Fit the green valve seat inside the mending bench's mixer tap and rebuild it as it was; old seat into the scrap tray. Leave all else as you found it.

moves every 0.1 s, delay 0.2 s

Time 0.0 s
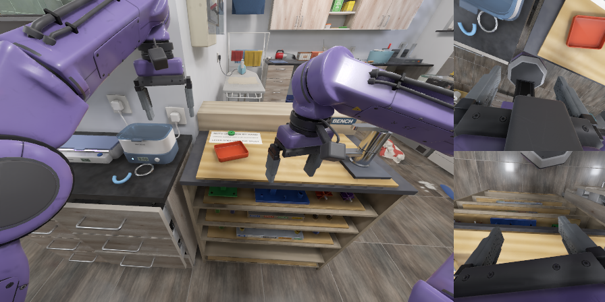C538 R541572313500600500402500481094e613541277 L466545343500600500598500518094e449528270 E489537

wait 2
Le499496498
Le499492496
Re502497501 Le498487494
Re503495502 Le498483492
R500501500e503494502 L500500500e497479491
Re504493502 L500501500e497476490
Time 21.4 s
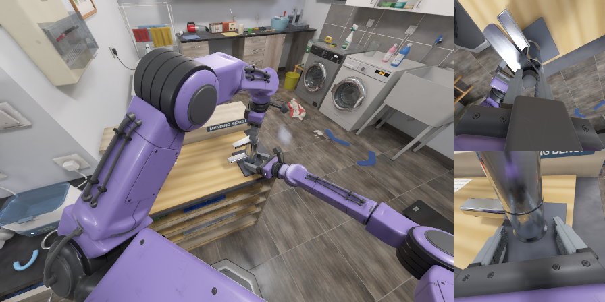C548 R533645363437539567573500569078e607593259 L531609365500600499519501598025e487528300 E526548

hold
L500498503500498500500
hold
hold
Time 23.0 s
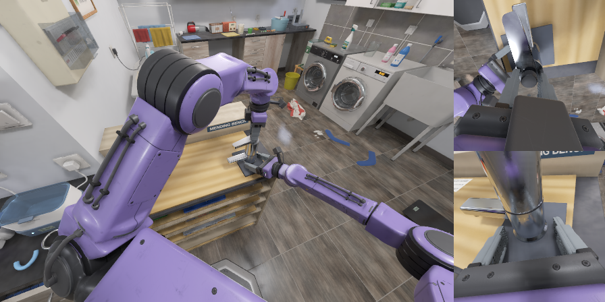C548 R533645363437539567573500569078e607594260 L531608365500600500504500600035e487528299 E526548

L501502503499560500500
L501503503499571500500
L500504504499575500500
L501504504499577500500
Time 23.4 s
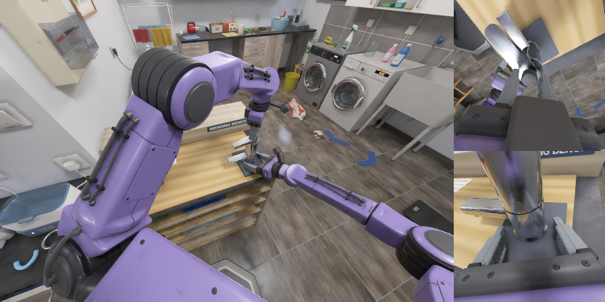C548 R533645363437539567573500569078e607593260 L531608365500600500553500585035e484527302 E526548

L501503504499577500500
L501502503499577500500
L501502503499577500500e478505518
L500502503499577500500
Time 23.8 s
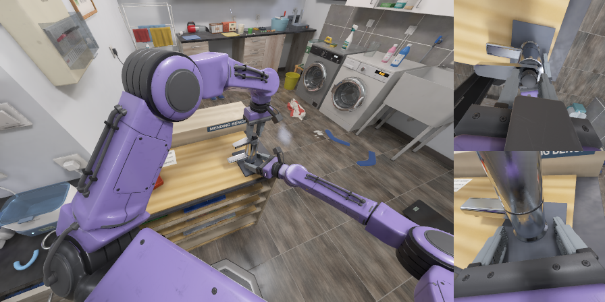C548 R533645363437539567573500569078e607593259 L531608365500600500600500508035e478528307 E526548

L500502503499577500500
L500502504499577500500
L501503503499578500500
L501502503499578500500e481514518
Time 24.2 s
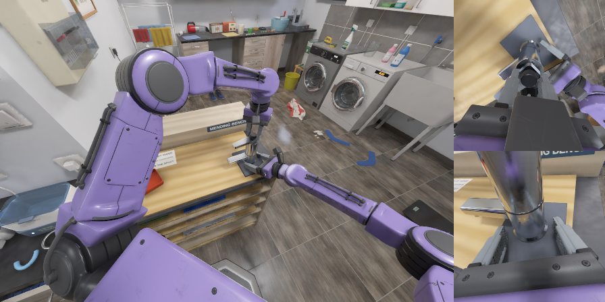C548 R533645363437539567573500569078e607594259 L531608365500600500579500439035e471530312 E526548

L501502503499577500500
L501502504499577500500
L501502504499577500500
L501502504499577500500
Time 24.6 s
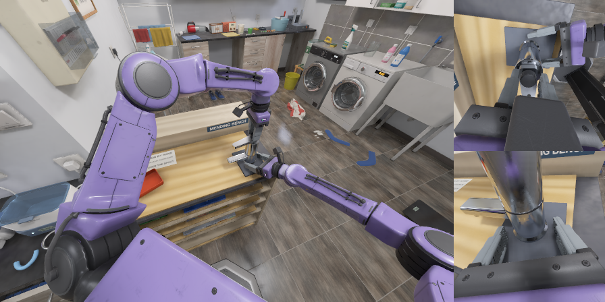C548 R533645363437539567573500569078e607594260 L531608365500600500498500400035e466534318 E526548

L501503503499577500500e485519515
L500503503499577500500
L500503503499577500500
L500502503499577500500
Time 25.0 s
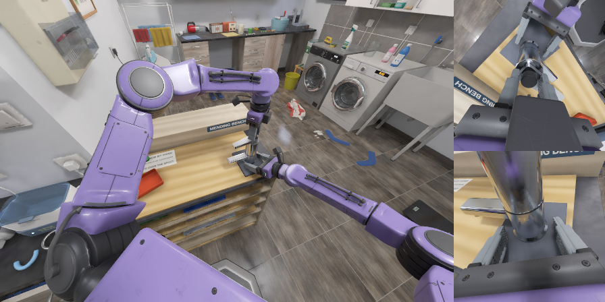C548 R533645363437539567573500569078e607594260 L531608365499600500432499427035e461540322 E526548

L501502503499578500500
L501502503499578500500e490521511
L501502503499578499500
L501502504499577499500
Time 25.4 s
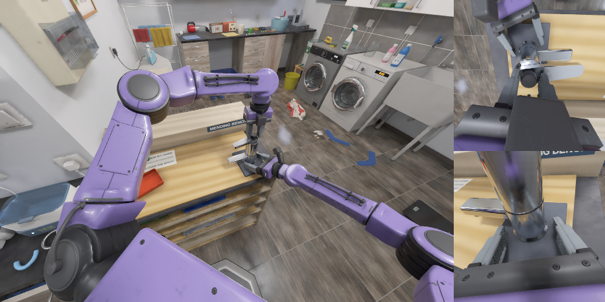C548 R533645363437539567573500569078e607594260 L531608365499600500400499502035e459545326 E526548

L501503504499577500500
L501503504499577500500e495521508
L501503503499575500500e496522508
L501502503499566500500
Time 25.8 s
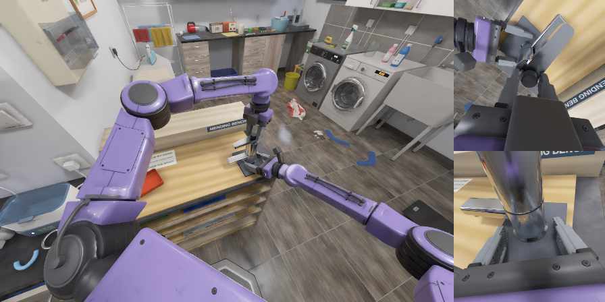C548 R533645363437539567573500569078e607594259 L531608365499600500434500575035e457552328 E526548

L500502503499554500500
L500502503499535500500
L501502503500519500500
hold
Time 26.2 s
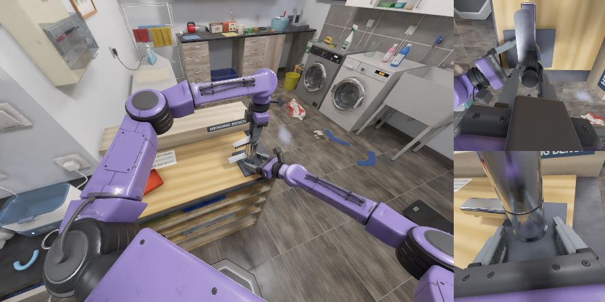C548 R533645363437539567573500569078e607594259 L531608365500600500492500600035e456557330 E526548

hold
hold
hold
L500502504499478500485
L500502504499456500500
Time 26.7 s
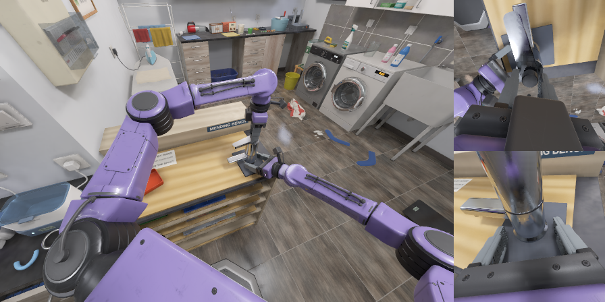C548 R533645363437539567573500569078e607594260 L531608365500600501498499600035e455557330 E526548

L501502504500437500500e502485495
L501502503500428500500e503484494
L501502503500424500500
L501502503500423500500
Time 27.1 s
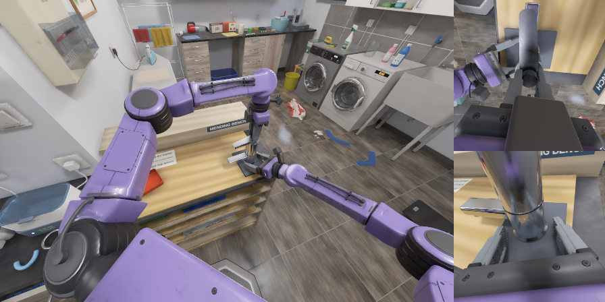C548 R533645363437539567573500569078e607594260 L531608365500600500456500590025e456553329 E526548

L500502503500423501500
L500502504500423501500e507480491
L500502504500422501500e508481491
L500502504500422501500e508482490
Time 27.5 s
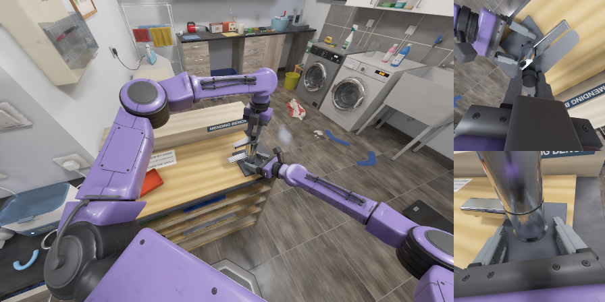C548 R533645363437539567573500569078e607593260 L531608365500600500404500529025e458546326 E526548

L500502504500422501500e510481489
L500502504500423501500e511481488
L500502503500423501500e513481487
L500502503500423502500
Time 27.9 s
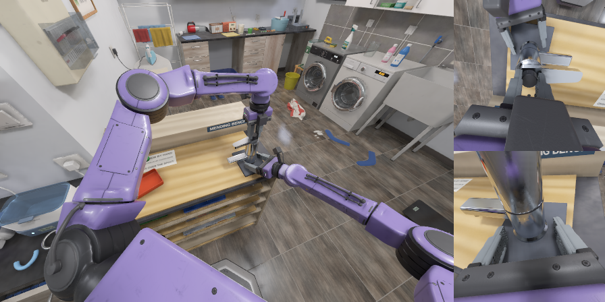C548 R533645363437539567573500569078e607594260 L531608365501600499420500440025e460541323 E526548

L500501503500422502500
L500501504500422501500
L500501504500422501500e516485485
L500501503500423501500e516487485
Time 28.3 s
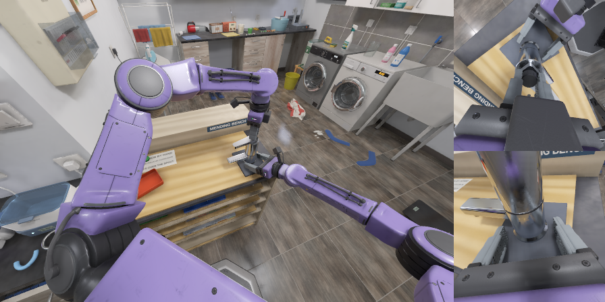C548 R533645363437539567573500569078e607593260 L531608365500600500491500400025e465535318 E526548

L500501503500423501500
L500501503500423501500
L500501503500423501500
L500501504500422501500
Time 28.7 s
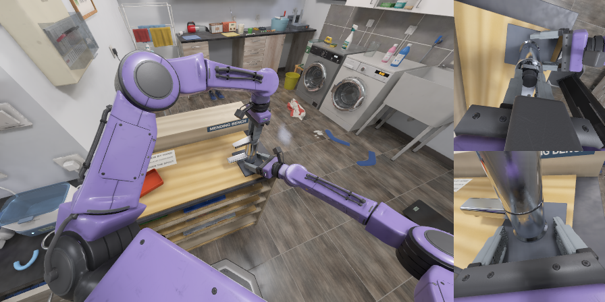C548 R533645363437539567573500569078e607593259 L531608365500600500560500420025e470531313 E526548

L500501504500422501500
L500501504500422500500e520494484
L500500504500423500500e519495484
L500500504500423500500e518496485
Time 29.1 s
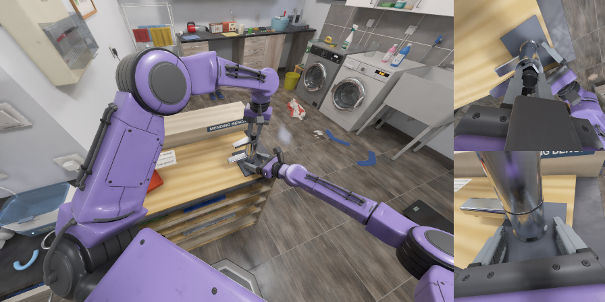C548 R533645363437539567573500569078e607593260 L531608365500600500600500491025e476528308 E526548

L500499504501423501500e519497484
L501499504501423501500
L501498504501424501500
L500498504501429500500
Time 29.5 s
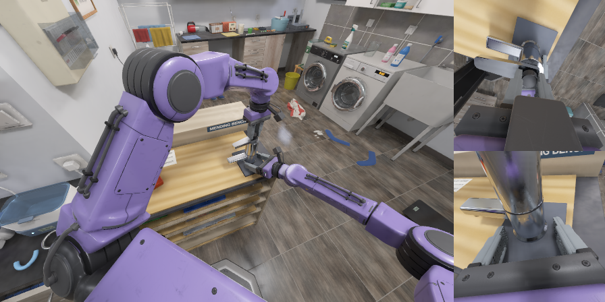C548 R533645363437539567573500569078e607593259 L531608365500600499574501567025e482527303 E526548

L500498504501448500500
hold
hold
hold
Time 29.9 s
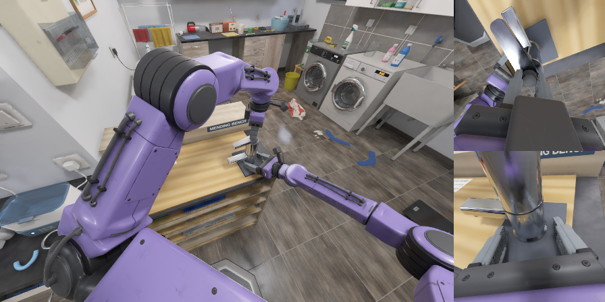C548 R533645363437539567573500569078e607593259 L531608365500600499510501600025e487528300 E526548

hold
L500498503500500500500
hold
hold
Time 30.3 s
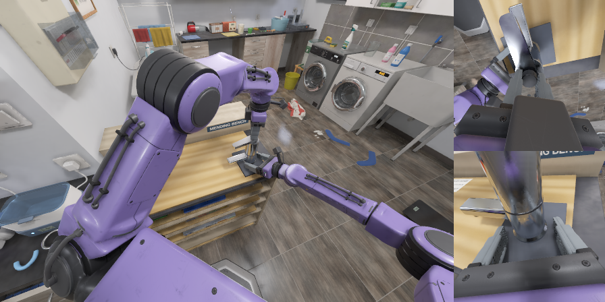C548 R533645363437539567573500569078e607593259 L531608365500600499506501600025e487528299 E526548

L500499503500522500510
L500499503500544500500
L500501503499564500500
L500505503499573500500
L501506504499576500500
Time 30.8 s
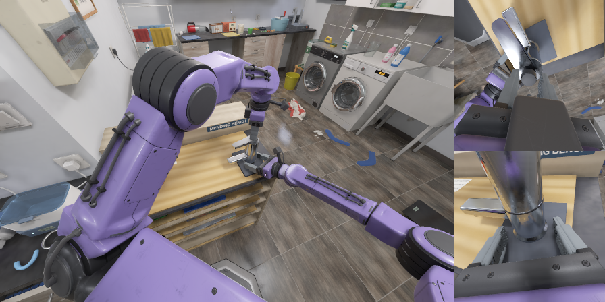C548 R533645363437539567573500569078e607594260 L531607365500600500549500587035e485527301 E526548

L501505503499577500500
L501504503499577500500
L501502503499577500500
L501502503499577500500e478506519
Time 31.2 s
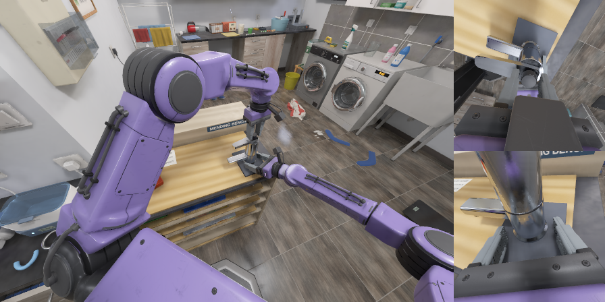C548 R533645363437539567573500569078e607594259 L531608365500600500594500533035e479528306 E526548

L501502503499577500500
L500503504499577500500
L500502504499577500500
L500503504499577500500
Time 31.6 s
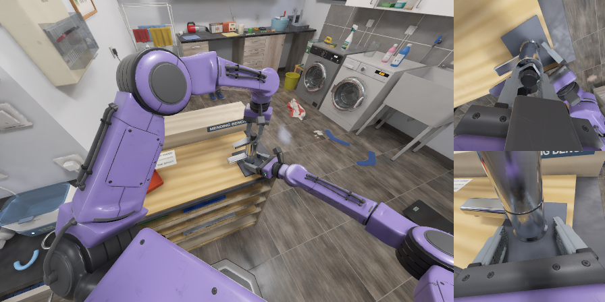C548 R533645363437539567573500569078e607594259 L531608365500600500588500453035e472530311 E526548

L501502503499578500500
L501502503499578500500e481515517
L501502503499577500500
L501502504499577500500
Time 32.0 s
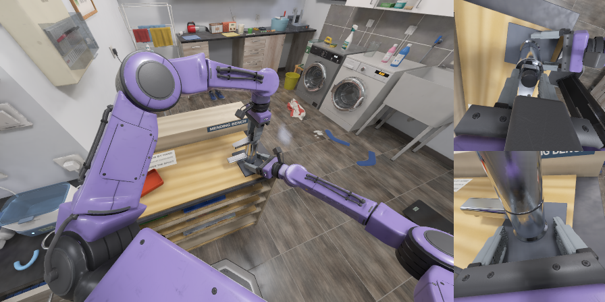C548 R533645363437539567573500569078e607594259 L531608365500600500524500403035e467533316 E526548

L501502504499577500500
L501502504499577500500
L501503503499577500500e486520514
L501503503499577500500
